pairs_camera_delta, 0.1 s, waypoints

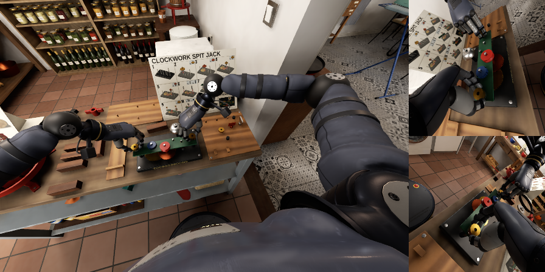R -51 -2 589, 0 57 82, -87 41 -28, 22, tips 14 28 124, 24 64 125, 6 65 125, -9 41 57, -21 41 52. L -275 42 559, -1 58 82, -78 51 -36, 21, tips 16 -28 124, 24 -65 125, 6 -64 124, -9 -41 58, -21 -40 52. Base. Camera 1403, 0 -58 -82

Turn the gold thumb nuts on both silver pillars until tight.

R: position x=+0 y=-1 z=+1 rotation rx=+0.2 ry=+20.7 rz=+29.2 grip=-14 thumb thumb_x=+2 thumb_y=+12 thumb_z=-3 index index_x=-1 index_y=-5 index_z=-1 middle middle_x=+0 middle_y=-5 middle_z=-2 ring ring_x=-1 ring_y=+3 ring_z=-1 little little_x=+0 little_y=+0 little_z=+0 | L: position x=+1 y=-1 z=+0 rotation rx=+0.1 ry=+19.4 rz=+26.5 grip=-14 thumb thumb_x=+0 thumb_y=-14 thumb_z=-4 index index_x=-1 index_y=+5 index_z=-1 middle middle_x=+0 middle_y=+6 middle_z=-2 ring ring_x=+0 ring_y=+0 ring_z=+0 little little_x=+0 little_y=+0 little_z=+0 | base forward=+0 left=+0 turn_left=+0.0
